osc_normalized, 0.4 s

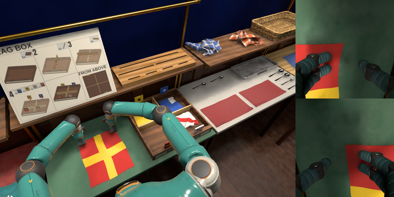R 651 -90 816, 23 1 -97, -97 2 -23, 44, tips 0 -31 146, 12 30 147, -12 30 146. L 653 103 814, 24 0 -97, 97 -1 24, 44, tips 0 31 145, 12 -30 146, -12 -30 147. Base. Camera -77 63 1795, 61 -35 -71, -48 -88 2

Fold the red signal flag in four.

[-0.222, -0.005, 0.136, -0.001, 0.079, 0.001, 0.30, 0.000, 0.000, 0.000, 0.000, 0.000, 0.000, 0.000, 0.000, 0.000, -0.220, 0.013, 0.141, -0.007, 0.080, 0.001, 0.31, 0.000, 0.000, 0.000, 0.000, 0.000, 0.000, 0.000, 0.000, 0.000, 0.000, 0.000, 0.000]
